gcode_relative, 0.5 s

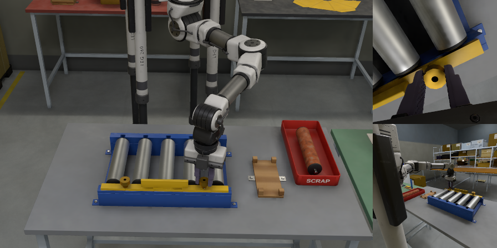R 848 -98 99, 0 0 -100, 51 86 0, 27. Base. Camera 1815 -417 989, -80 22 -56, 25 97 1

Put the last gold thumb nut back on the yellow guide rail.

G91 G1 X0.0 Y0.0 Z-1.0 A0.0 B0.2 C0.1 S39.0
